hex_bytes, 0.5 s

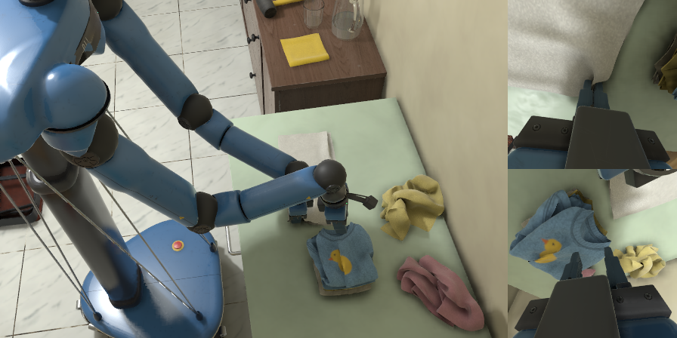R 173 1226 707, 21 98 3, 16 -6 98, 39. L 59 1359 800, 0 100 2, 7 2 -100, 6. Base. Camera 2172, -4 81 58, 100 5 0

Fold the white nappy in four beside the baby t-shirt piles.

80080080080080080095C7FE7D48008077F2800FFF800800800
